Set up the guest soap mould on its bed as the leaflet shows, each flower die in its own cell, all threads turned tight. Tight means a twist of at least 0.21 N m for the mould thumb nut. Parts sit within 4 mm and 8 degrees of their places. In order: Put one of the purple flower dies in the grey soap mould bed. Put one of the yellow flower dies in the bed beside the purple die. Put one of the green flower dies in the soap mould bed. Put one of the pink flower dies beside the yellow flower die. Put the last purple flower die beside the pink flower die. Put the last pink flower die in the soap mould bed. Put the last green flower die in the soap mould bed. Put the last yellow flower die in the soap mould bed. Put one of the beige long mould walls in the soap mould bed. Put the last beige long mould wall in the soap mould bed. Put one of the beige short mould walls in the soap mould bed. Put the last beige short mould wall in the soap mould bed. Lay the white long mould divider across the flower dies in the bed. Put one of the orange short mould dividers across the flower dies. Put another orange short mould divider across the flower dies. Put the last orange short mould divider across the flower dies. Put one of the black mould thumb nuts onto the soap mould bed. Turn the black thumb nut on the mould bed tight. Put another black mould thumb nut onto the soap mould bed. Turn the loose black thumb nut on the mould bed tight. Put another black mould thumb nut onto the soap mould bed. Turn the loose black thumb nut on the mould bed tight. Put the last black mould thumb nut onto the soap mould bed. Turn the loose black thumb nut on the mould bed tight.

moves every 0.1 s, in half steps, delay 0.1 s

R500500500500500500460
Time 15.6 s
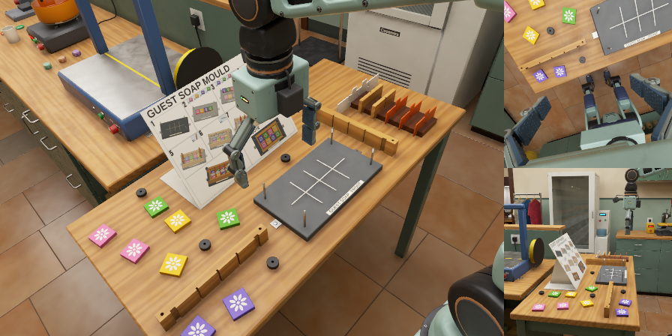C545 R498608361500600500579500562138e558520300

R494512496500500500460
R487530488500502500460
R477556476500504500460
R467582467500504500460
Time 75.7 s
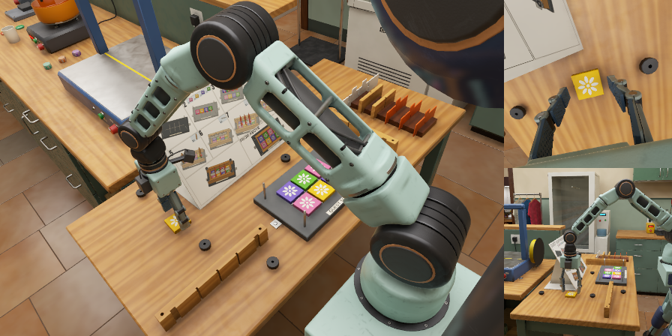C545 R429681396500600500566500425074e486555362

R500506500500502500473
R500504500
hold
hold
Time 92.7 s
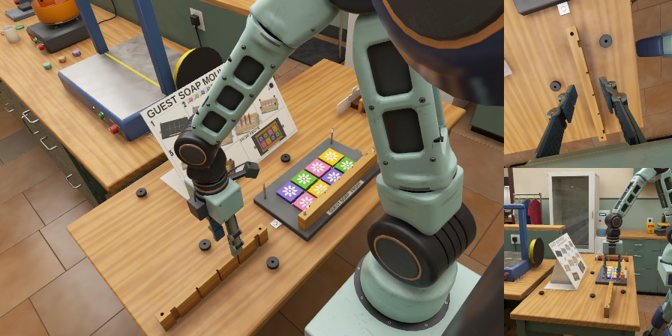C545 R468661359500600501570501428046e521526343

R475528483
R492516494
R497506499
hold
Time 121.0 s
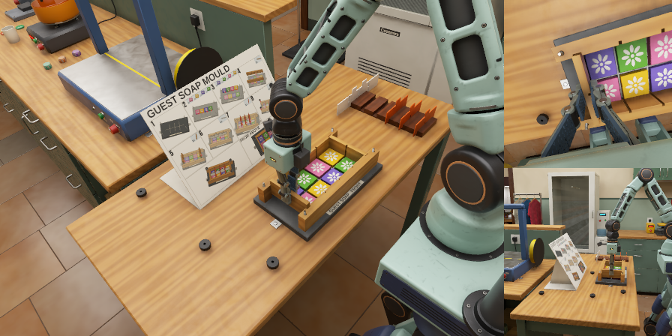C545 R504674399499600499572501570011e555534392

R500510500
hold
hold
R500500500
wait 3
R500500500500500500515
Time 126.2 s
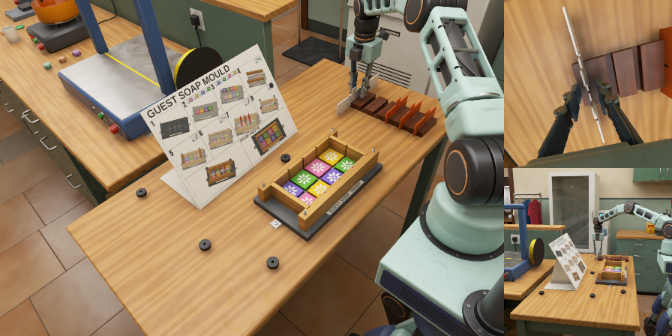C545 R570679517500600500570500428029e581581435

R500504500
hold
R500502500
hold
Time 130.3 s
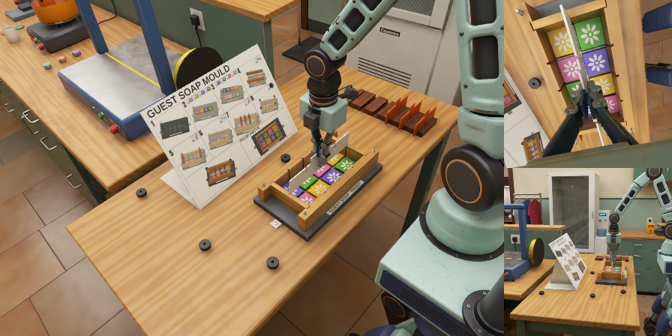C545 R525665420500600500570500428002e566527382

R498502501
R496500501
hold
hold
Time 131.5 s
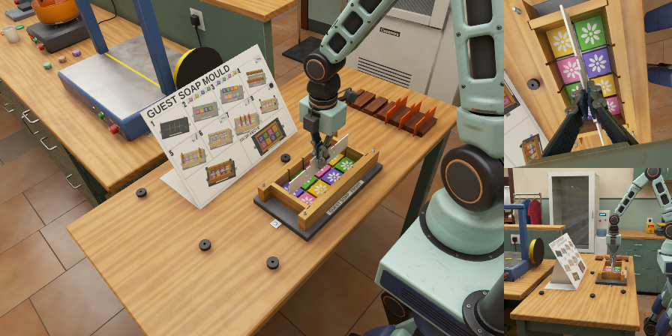C545 R525666420500600500570500428002e565528383

R500516500
R498534501
R500540500
R500536500
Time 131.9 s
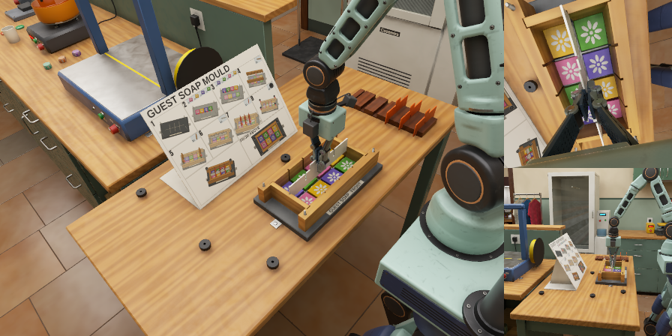C545 R525670420500600500570500428002e563529386

R499528498
R500518500
R500508500
hold
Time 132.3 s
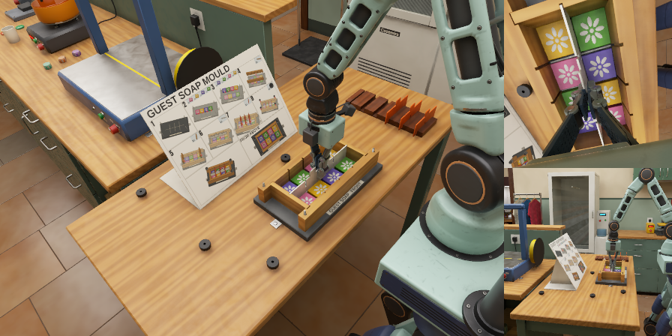C545 R525676421500600500569500428002e560532390

hold
R500502500500500500510
hold
hold
hold
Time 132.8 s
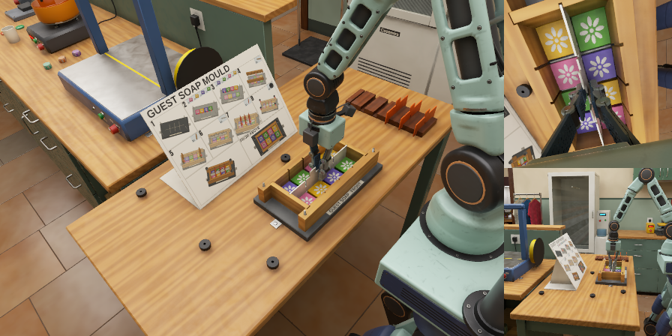C545 R525676420499600500570501428010e560532391

R500488500
R500466500
R503440501
R503414503
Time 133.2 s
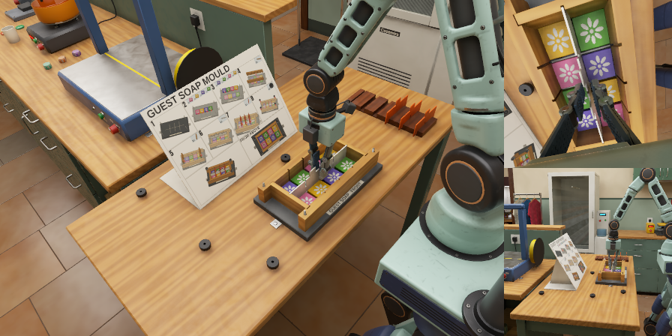C545 R525673420499600500570501428016e562531388

R522418520
R557450548
R585480572500500500512
R596496581
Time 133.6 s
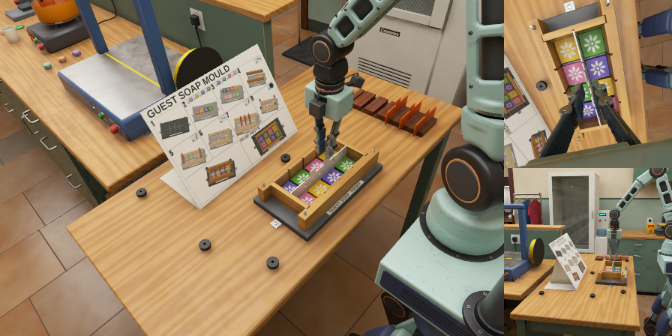C545 R528658423499600501570501428016e570525378

R596504579e532510535
R596506579499500498500e534512541
R598506580
R593506577
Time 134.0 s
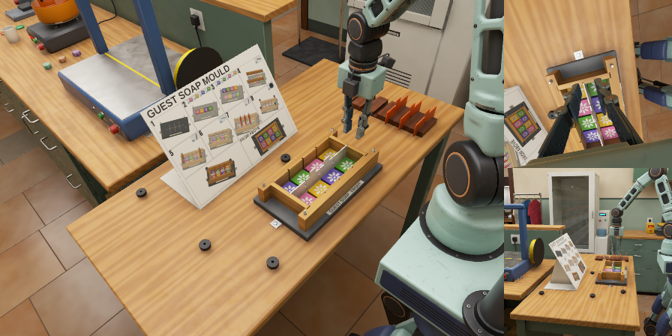C545 R553658442499600500570501428028e577527385

R593504577
R596504581
R596506581
R593508577
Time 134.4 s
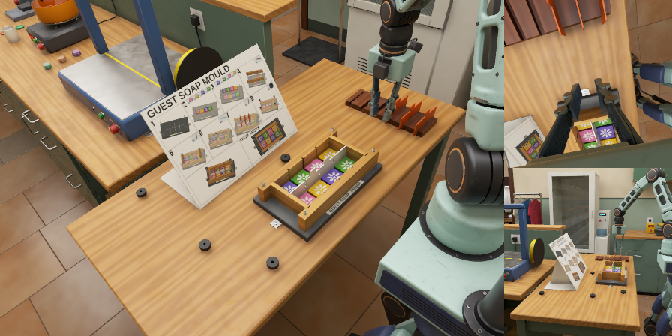C545 R574658459499600500570500428028e584532394

R589510572e543534544
R583512568
R564516554
R540520535
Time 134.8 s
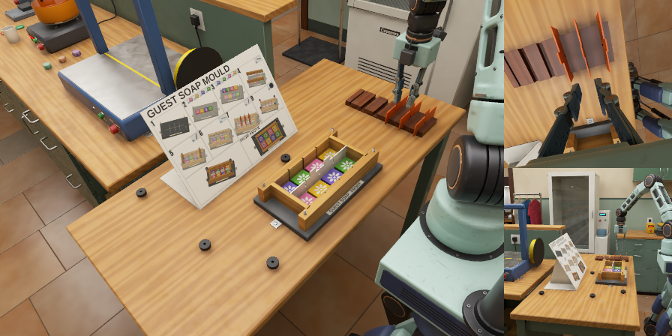C545 R592660473499600500570500428028e594540405

R521518516
R508508506
hold
hold
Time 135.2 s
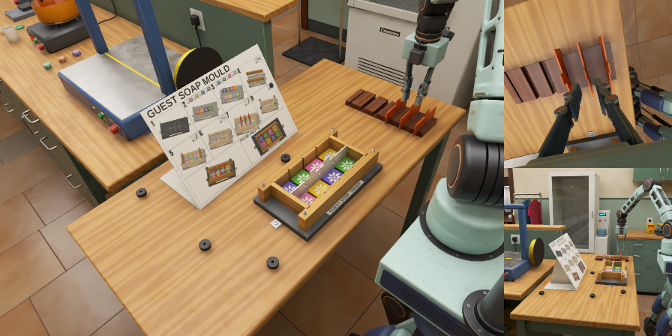C545 R601664479499600500570500428028e597544409

hold
hold
R500520500
R500540500
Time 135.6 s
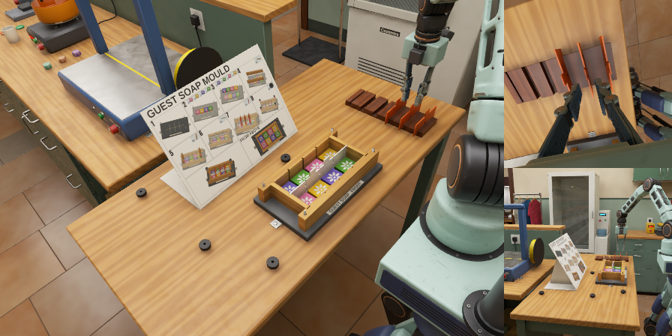C545 R600664480500600500570500428028e596543409

R499556498
R499558498
R498550501
R498540501
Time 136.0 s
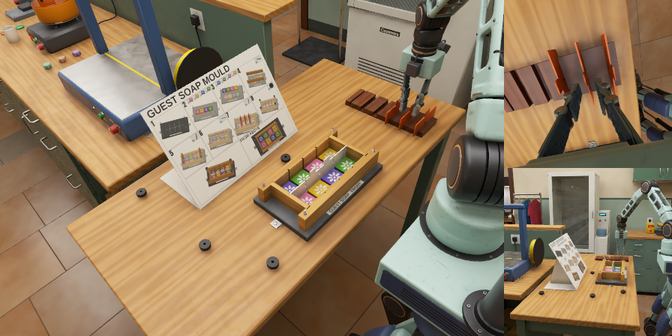C545 R601674480500600500570500428028e597548413

R500524500
R500510500500500500472
R499504498
hold
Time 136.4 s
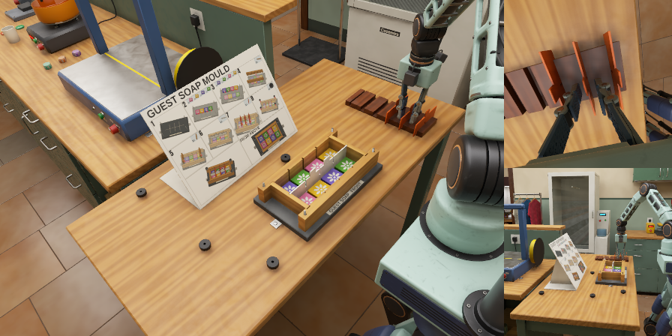C545 R600680480500600500570500428027e597551416

R500502500
hold
hold
hold
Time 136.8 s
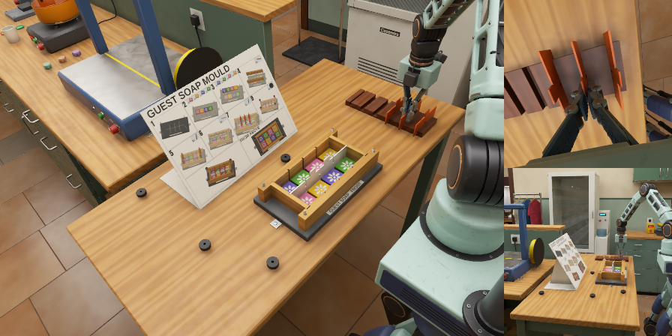C545 R600681480500600500570500428002e597551416

hold
R500480500
R500456500500498500500
R494428494500494500500
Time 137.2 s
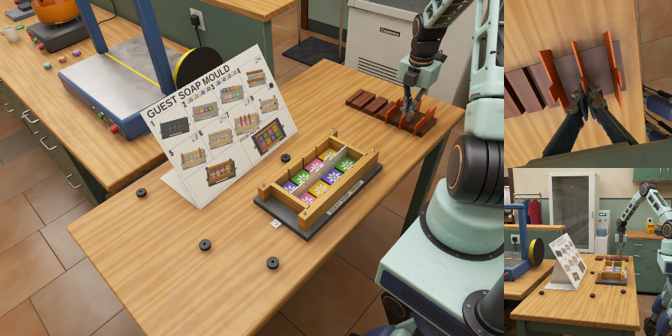C545 R600679480500600500570500428002e597550416

R481416483500484500500e498454452
R454426459500464500500
R428448434500444500500
R413470422500436500500
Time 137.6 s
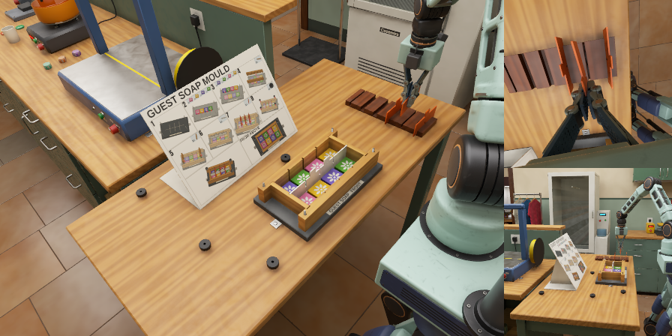C545 R595663475500600501579501439002e595541405

R411484421498438501500
R407488418498436501500
R405488417498436501500
R407488416498436501500
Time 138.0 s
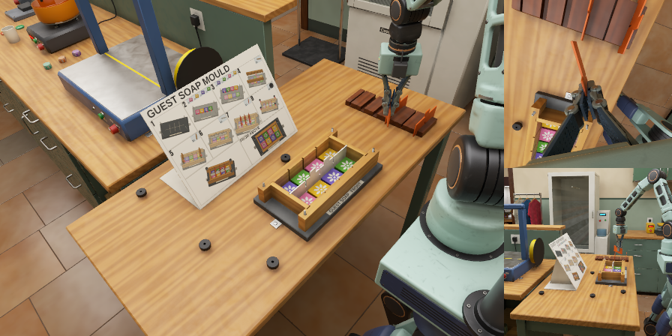C545 R575658458500600501599500484002e589531393

R407488418498436501500e482480460
R410488419498436501500
R410492419498438501500
R417504427498442501500
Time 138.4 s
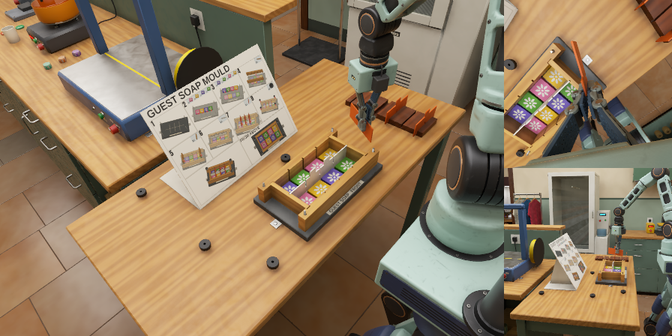C545 R555656440501600501594499533002e583526383

R430520440498448501500
R457532462498462501500
R481534483499476503500
R494522496499488503500
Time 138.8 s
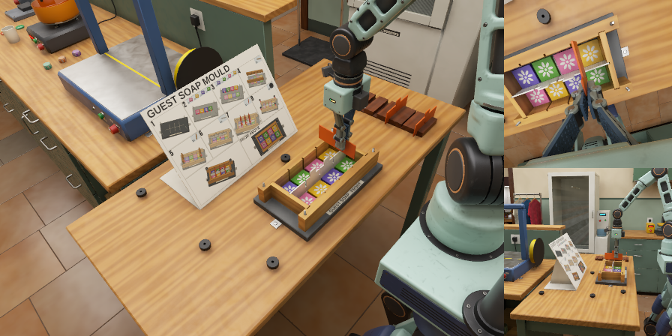C545 R540659428501600501575498566002e579526382

hold
hold
R500500500
R500502500
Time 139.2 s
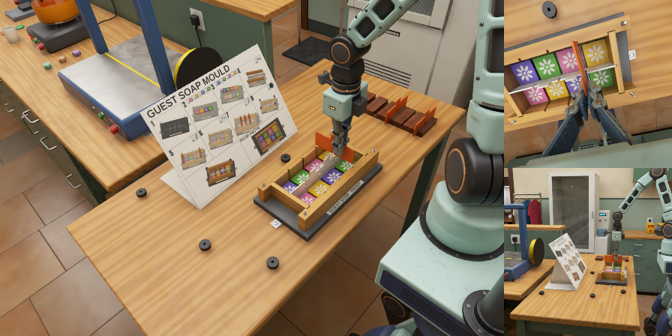C545 R539662427500600500572500570002e579527385

R501510502
R503516501
R503516501
R500510500
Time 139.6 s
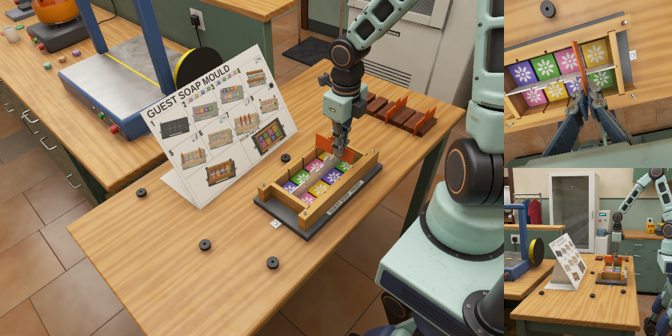C545 R539664427500600500572500570002e578528387

R497506499
hold
hold
hold
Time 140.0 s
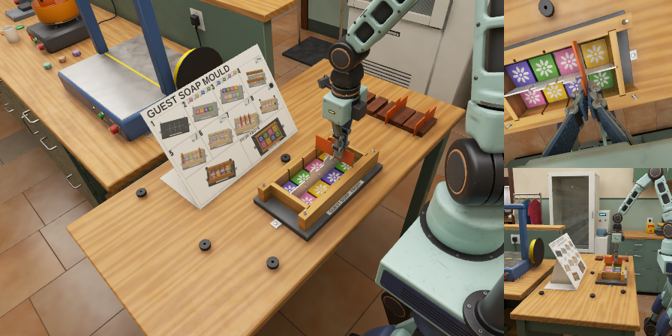C545 R539665427501600500572499570002e578528388

hold
R500506500
R500508500
R500510500
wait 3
R500496500
R500484500
R500482500
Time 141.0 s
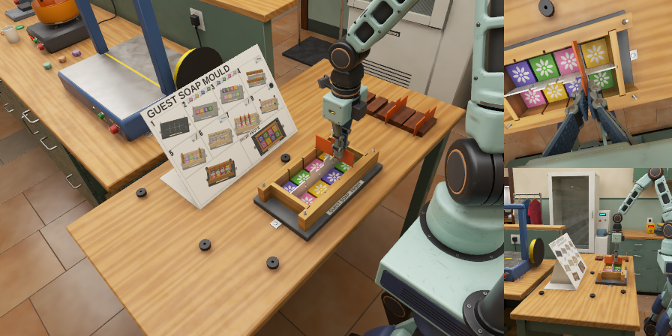C545 R539665427500600500572500570002e578528387

hold
hold
hold
R499508498
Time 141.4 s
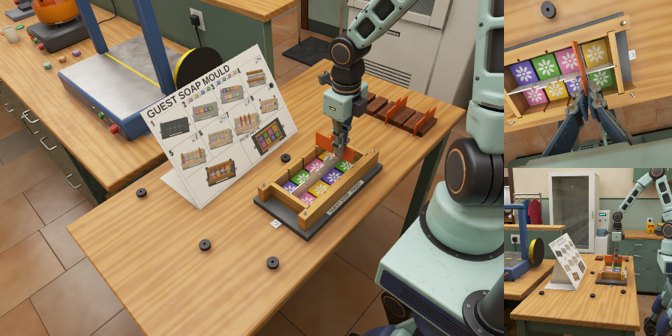C545 R539663427500600500572500570002e578527385

R497514499
R498516501
R500512500
hold
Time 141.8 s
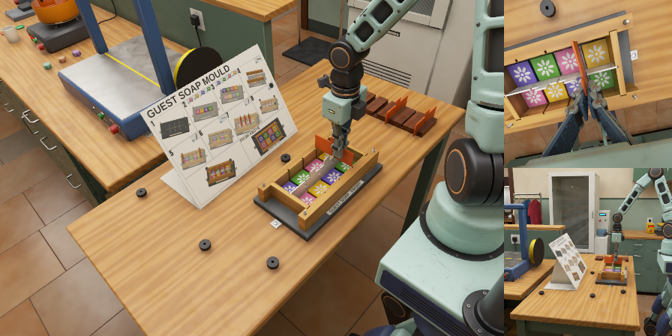C545 R539665427500600500572500570002e578528387

R503506501
hold
hold
hold
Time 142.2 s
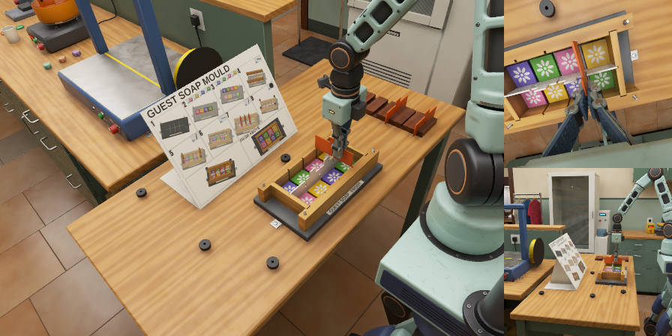C545 R539665427500600500572500570002e578528388

R502506499
R502508499
R502512499
hold
hold
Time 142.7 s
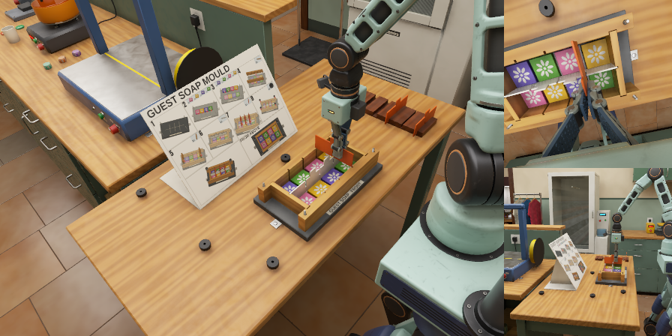C545 R539665427501600500572500569002e578528388

hold
R502496499
R502482499
R502482499e510494486
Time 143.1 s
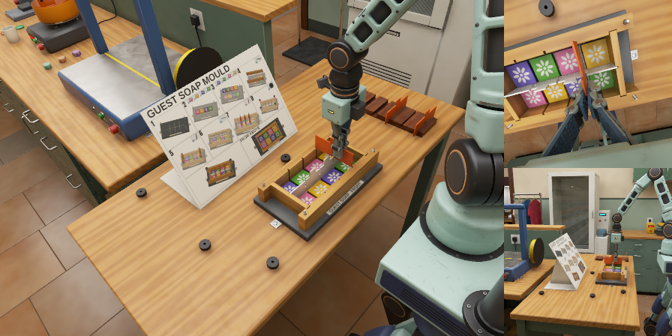C545 R539665427500600500572500570002e578528388

R500492500
hold
hold
R500508500
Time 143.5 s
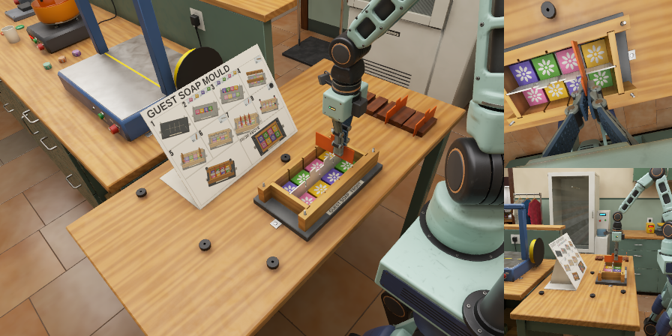C545 R539663427500600500572500570002e579527386

R501514502
R501514502
R500510500
R499506498
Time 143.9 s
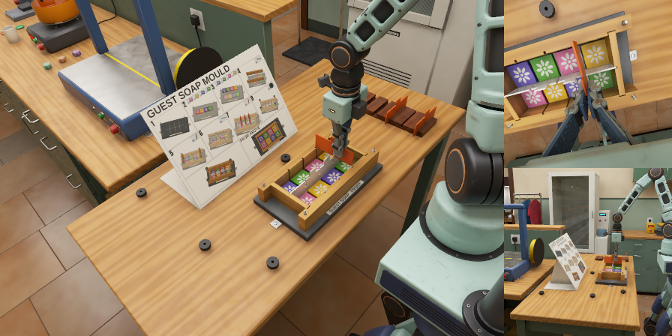C545 R539665427500600500572500570002e579528388

hold
R499506498
R497506497
R499506498
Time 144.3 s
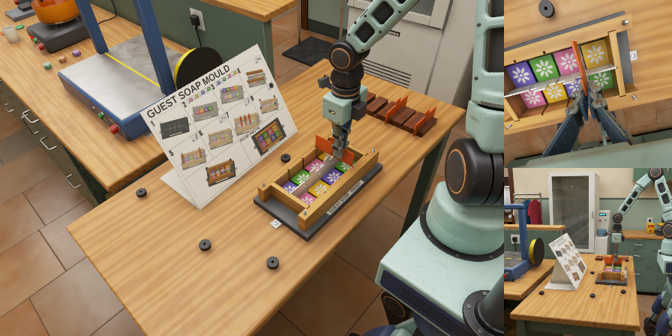C545 R539665427500600501572499570002e578528388

R500506500
R502508499
R500510500
hold
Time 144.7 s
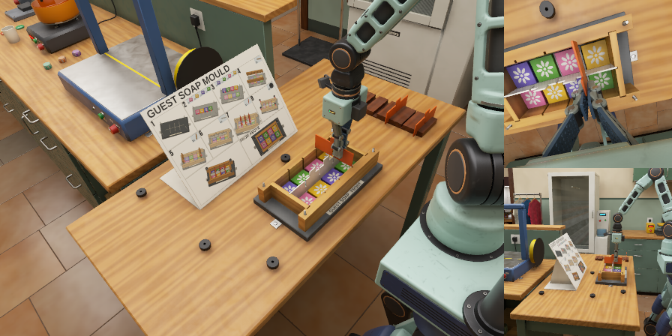C545 R539665427500600501572500570002e579528388

R502512499
hold
hold
R501496497
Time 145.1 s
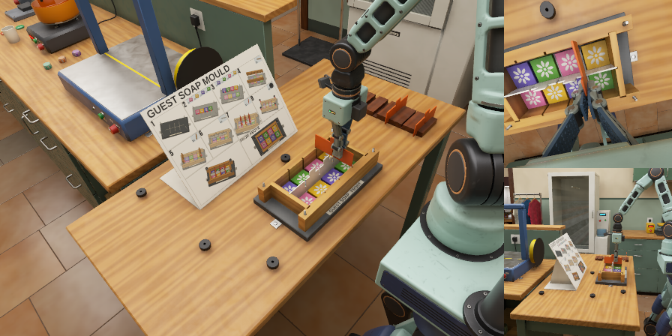C545 R539665427499600501572500570001e579528388

R501484497
R500482500
hold
hold
